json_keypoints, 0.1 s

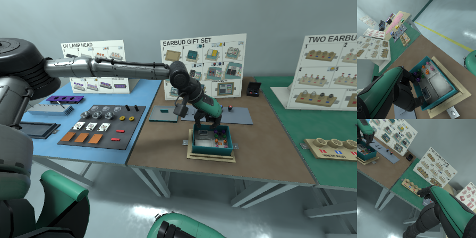R 302 -422 235, 0 0 -100, 98 21 0, 96, tips 15 -12 123, 21 106 124, 4 106 125, -13 107 122, -28 104 102. L 468 66 73, 7 11 -99, -23 97 9, 17, tips 15 -24 125, 15 -69 126, 7 -43 74, -10 -40 66, -22 -39 59. Base. Camera 172 32 421, 62 30 -72, 36 -93 -8
{"right": {"points": [301.9, -422.1, 354.6, 245.3, -434.4, 234.6, 358.6, -409.7, 234.6], "thumb": [15.1, -12.1, 123.0], "index": [21.1, 105.7, 124.2], "middle": [4.0, 106.4, 125.3], "ring": [-12.5, 106.8, 121.6], "little": [-28.1, 104.4, 102.2]}, "left": {"points": [459.0, 53.1, 192.0, 463.4, 84.2, 74.7, 472.0, 48.1, 71.3], "thumb": [15.1, -24.1, 124.5], "index": [15.2, -69.4, 125.5], "middle": [6.6, -43.3, 73.8], "ring": [-9.6, -39.9, 65.7], "little": [-21.6, -39.4, 59.0]}, "base": [0.0, 0.0, 0.000]}

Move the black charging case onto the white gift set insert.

{"right": {"points": [302.0, -421.9, 354.9, 245.3, -434.3, 234.9, 358.7, -409.6, 234.9], "thumb": [14.9, -12.0, 123.1], "index": [21.1, 105.6, 124.3], "middle": [3.9, 106.3, 125.3], "ring": [-12.6, 106.7, 121.6], "little": [-28.2, 104.3, 102.2]}, "left": {"points": [466.5, 62.7, 206.2, 464.4, 84.6, 86.8, 473.0, 48.2, 85.8], "thumb": [15.2, -23.9, 124.6], "index": [15.1, -69.4, 125.5], "middle": [6.6, -43.3, 74.0], "ring": [-9.6, -39.8, 65.7], "little": [-21.4, -39.3, 58.7]}, "base": [0.1, 0.0, 0.000]}
